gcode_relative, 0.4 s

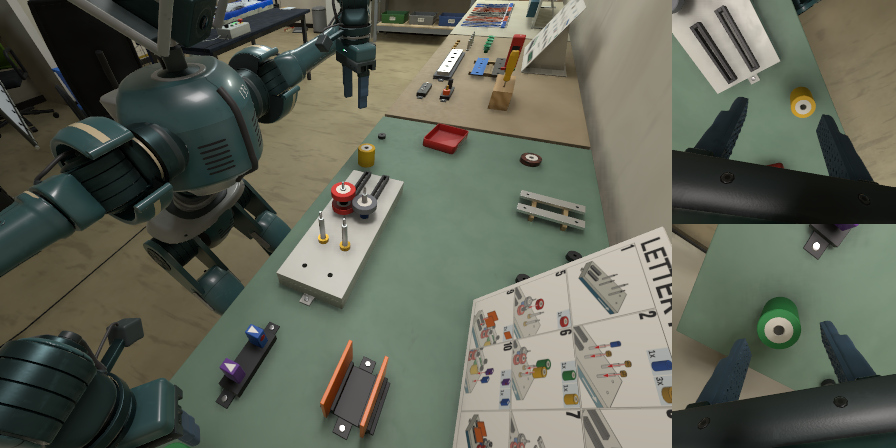R 346 -461 108, -1 0 -100, 68 73 -1, 67. L 285 264 244, 0 0 -100, -77 64 0, 67. Base. Camera 585 -420 542, -34 63 -70, 90 44 -5

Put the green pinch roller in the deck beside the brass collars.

T1 G91 G1 X-0.5 Y-13.5 Z-1.9 A-0.3 B-0.2 C-1.0 S67.1
